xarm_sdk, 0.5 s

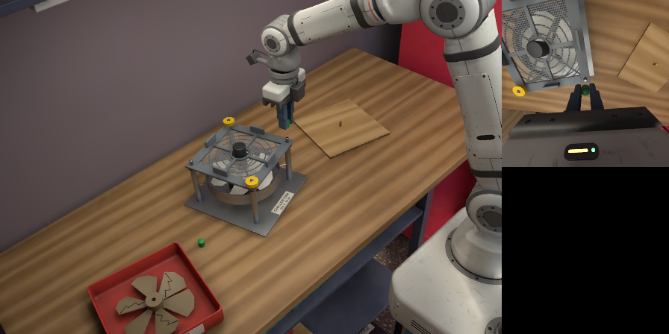R 546 110 196, 1 0 -100, 23 -97 0, 15. Camera -188 773 941, 60 -44 -66, -66 -75 -9
arm.set_servo_cartesian([545.7, 110.2, 196.4, -179.9, -0.5, 13.4])
arm.set_gripper_position(115)

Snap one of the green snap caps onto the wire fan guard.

arm.set_servo_cartesian([546.5, 110.5, 164.8, -179.9, -0.4, 13.4])
arm.set_gripper_position(60)
